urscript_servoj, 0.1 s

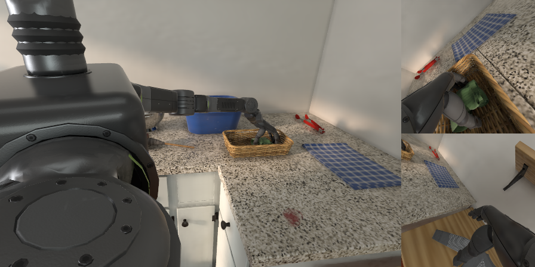R joints 75 67 -69 110 -115 56 -150, 518 -278 192, 17 5 -98, 94 28 17, 96, tips 15 -12 123, 21 106 124, 4 106 125, -13 107 122, -28 104 102. L joints 69 37 -67 40 83 -48 -20, 666 377 24, 0 0 -100, -96 27 0, 86, tips 15 4 124, 21 -97 125, 4 -97 125, -13 -98 122, -27 -96 106. Torso joints 379. Base. Camera 51 -302 471, 35 84 -41, 92 -38 1
servoj([1.3024, 1.1656, -1.2032, 1.9212, -2.0151, 0.9818, -2.6099]) # right
rq_move(0) # right
set_thumb([0.015, -0.012, 0.123]) # right
set_index([0.021, 0.106, 0.124]) # right
set_middle([0.004, 0.106, 0.125]) # right
set_ring([-0.013, 0.107, 0.122]) # right
set_little([-0.028, 0.104, 0.102]) # right
servoj([1.1965, 0.6433, -1.1651, 0.7013, 1.4516, -0.8305, -0.3452]) # left
rq_move(27) # left
set_thumb([0.015, 0.004, 0.124]) # left
set_index([0.021, -0.097, 0.125]) # left
set_middle([0.004, -0.097, 0.125]) # left
set_ring([-0.013, -0.098, 0.122]) # left
set_little([-0.027, -0.096, 0.106]) # left
set_torso([0.379])
set_base([0.000, 0.000, 0.0000])

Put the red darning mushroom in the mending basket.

servoj([1.2090, 0.6594, -1.1640, 0.7293, 1.4483, -0.8523, -0.3363]) # left
set_ring([-0.013, -0.097, 0.121]) # left
set_little([-0.027, -0.098, 0.106]) # left
set_base([0.000, 0.000, 0.0001])
